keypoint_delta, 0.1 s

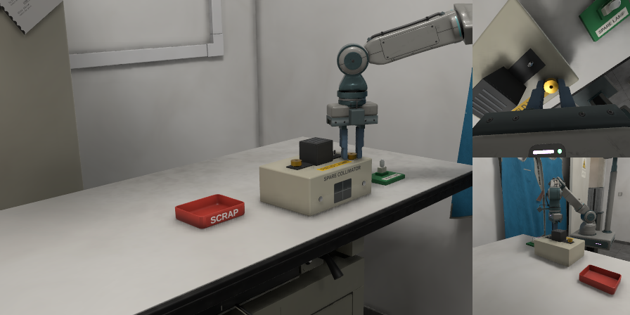R 265 324 1305, 0 100 1, 99 0 12, 24. Camera 431, -1 24 97, 100 4 0

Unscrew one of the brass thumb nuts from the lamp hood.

R500500500489501499511501502
